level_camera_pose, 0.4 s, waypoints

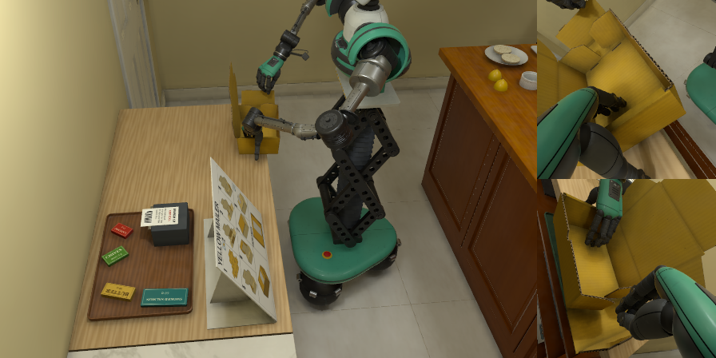R 5 1133 1828, -15 99 -2, -64 -12 -76, 0, tips 14 43 123, 21 51 126, 4 49 125, -13 51 121, -28 53 110. L -39 1226 1562, -1 100 -6, 1 -6 -100, 96, tips 15 12 123, 21 -104 125, 4 -106 125, -13 -107 121, -28 -104 102. Base. Camera 2126, 0 66 75, 100 0 0
R501783707485599498436488424000t500500500i500500500m500500500r500500500l500500500 L490806641499600494501494400096t500500500i500500500m500500500r500500500l500500500 B500500500

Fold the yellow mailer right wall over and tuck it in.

R501794707486599500437491423000t502511496i499491496m500497498l500501500 L491808640500600491501491400096i500498500m499503501l500500499
